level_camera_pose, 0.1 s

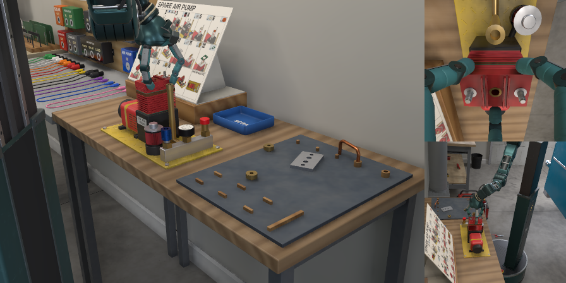R -150 300 1173, 0 100 0, -99 0 -14, 71, tips 0 -37 153, 32 18 153, -50 29 152. Base. Camera 468, -1 38 93, 100 3 0
R462575543500600500401500486071t500500500i500500500m500500500 B500500500

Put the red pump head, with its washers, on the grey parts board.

R462576544500600500401500486071
